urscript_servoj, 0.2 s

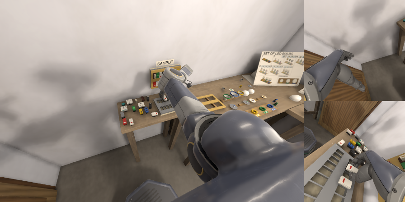R joints 26 88 113 38 -76 -106 -139, 514 -452 63, 10 10 -99, 23 97 12, 17, tips 15 31 124, 24 64 125, 6 63 125, -10 42 56, -22 41 51. L joints 83 93 -46 114 92 -97 32, 390 321 314, 0 0 -100, -100 0 0, 96, tips 15 12 123, 21 -106 124, 4 -106 125, -13 -107 122, -28 -104 102. Torso joints 522. Base. Head -35 45. Camera 101 -46 586, 58 -40 -70, -57 -82 0
servoj([0.4530, 1.5399, 1.9757, 0.6554, -1.3207, -1.8452, -2.4286]) # right
rq_move(209) # right
set_thumb([0.015, 0.031, 0.124]) # right
set_index([0.024, 0.064, 0.125]) # right
set_middle([0.006, 0.063, 0.125]) # right
set_ring([-0.010, 0.042, 0.056]) # right
set_little([-0.022, 0.041, 0.051]) # right
servoj([1.4491, 1.6297, -0.8019, 1.9902, 1.6006, -1.6988, 0.5530]) # left
rq_move(0) # left
set_thumb([0.015, 0.012, 0.123]) # left
set_index([0.021, -0.106, 0.124]) # left
set_middle([0.004, -0.106, 0.125]) # left
set_ring([-0.013, -0.107, 0.122]) # left
set_little([-0.028, -0.104, 0.102]) # left
set_torso([0.522])
set_base([0.000, 0.000, 0.0000])
set_head([-0.6038, 0.7780])

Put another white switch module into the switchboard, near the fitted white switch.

servoj([0.4451, 1.5422, 1.9748, 0.6669, -1.3202, -1.8459, -2.4320]) # right
rq_move(248) # right
set_thumb([0.016, 0.048, 0.119]) # right
set_index([0.022, 0.056, 0.124]) # right
set_middle([0.006, 0.054, 0.122]) # right
set_little([-0.021, 0.040, 0.052]) # right
set_base([0.000, 0.000, 0.0002])
